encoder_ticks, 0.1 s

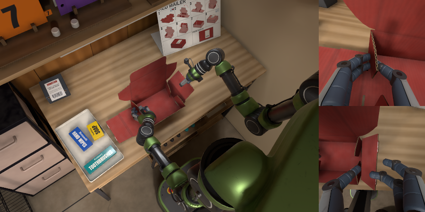R joints 1 2 108 42 -97 88, 521 -149 980, 27 2 -96, 10 -100 0, 34, tips 0 -34 145, 12 33 146, -12 1 136. L joints -4 -6 81 68 -43 33, 577 121 852, 80 -4 -60, -1 -100 5, 0, tips 0 6 144, 12 -10 147, -12 -8 146. Torso joints 745. Base. Camera 122 431 2094, 30 -31 -90, -59 -80 8
2055,2073,3275,2522,943,3053,34,0,-34,145,12,33,146,-12,1,136,2006,1982,2965,2827,1562,2426,0,0,6,144,12,-10,147,-12,-8,146,745,0,0,2048

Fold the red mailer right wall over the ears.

2054,2075,3283,2525,937,3062,41,0,-34,145,12,33,146,-12,21,144,2005,1982,2957,2841,1566,2405,0,0,-18,129,12,12,136,-12,14,135,745,0,0,2048
